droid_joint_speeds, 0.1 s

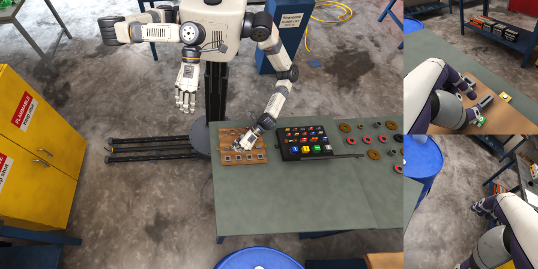R joints 113 18 -84 100 -103 94 -98, 521 18 1381, 0 0 -100, 100 0 0, 96, tips 15 -12 123, 21 106 124, 4 106 125, -13 107 122, -28 104 102. L joints -9 36 -12 103 70 -40 -1, 449 192 937, -2 -61 -79, -98 17 -10, 2, tips 15 -35 124, 16 -59 125, 7 -44 74, -10 -40 66, -21 -39 59. Torso joints 892. Base. Camera 1023 181 2019, -48 -14 -86, -21 98 -4

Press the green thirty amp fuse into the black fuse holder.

[0.00, 0.01, 0.00, 0.01, 0.00, 0.00, 0.00, 0.00, 0.000, 0.000, 0.000, 0.000, 0.000, 0.000, 0.000, 0.000, 0.000, 0.000, 0.000, 0.000, 0.000, 0.000, 0.000, 0.22, 0.14, -0.15, -0.18, 0.73, -0.23, -1.42, 1.00, 0.008, -0.033, -0.017, 0.007, 0.033, -0.017, 0.000, 0.000, 0.000, 0.000, 0.000, 0.000, 0.009, 0.003, -0.008, 0.000, 0.000, 0.000, 0.00]
